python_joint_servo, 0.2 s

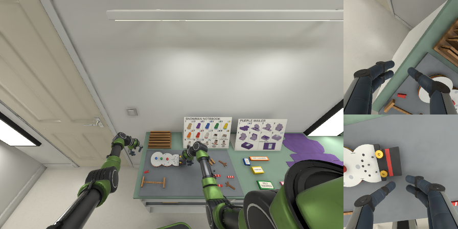R joints 10 5 83 40 -83 95, 511 -220 937, 1 1 -100, -30 -95 -1, 21, tips 0 -19 146, 12 18 147, -12 18 147. L joints 1 39 34 42 -67 90, 682 158 949, 0 0 -100, 27 -96 0, 28, tips 0 23 145, 12 -22 147, -12 -22 146. Torso joints 838. Base. Camera 116 -18 1849, 72 -16 -68, -21 -98 0
right.servo_j([0.167, 0.086, 1.453, 0.707, -1.453, 1.650])
right.gripper.move(0.021)
right.move_thumb(0.000, -0.019, 0.146)
right.move_index(0.012, 0.018, 0.147)
right.move_middle(-0.012, 0.018, 0.147)
left.servo_j([0.009, 0.675, 0.596, 0.740, -1.171, 1.573])
left.gripper.move(0.028)
left.move_thumb(0.000, 0.023, 0.145)
left.move_index(0.012, -0.022, 0.147)
left.move_middle(-0.012, -0.022, 0.146)
torso.move(0.838)
base.move(0.000, 0.000, 0.000)

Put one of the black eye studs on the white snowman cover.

right.servo_j([0.373, 0.067, 1.472, 0.691, -1.660, 1.406])
right.move_index(0.012, 0.019, 0.147)
left.servo_j([0.009, 0.676, 0.594, 0.740, -1.170, 1.573])
left.move_index(0.012, -0.021, 0.147)
left.move_middle(-0.012, -0.022, 0.147)
